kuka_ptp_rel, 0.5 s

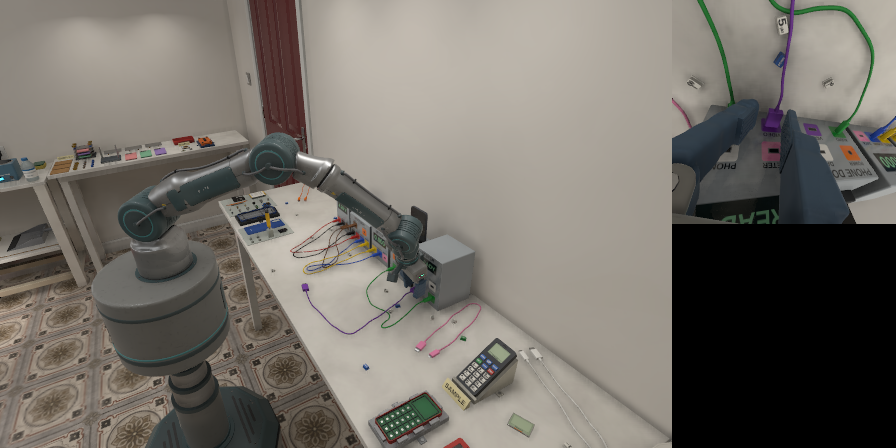R joints 38 62 67 30 50 -56, 662 -364 56, 31 25 -92, -2 97 26, 32. Torso joints 224. Base. Camera 30 -1096 776, 41 78 -47, 87 -49 -5

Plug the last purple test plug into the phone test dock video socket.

PTP_REL {A1 -0.16, A2 -8.00, A3 11.30, A4 -2.13, A5 1.62, A6 -9.68}
SET_base({forward -0.4, left 0.0, turn_left -0.02})
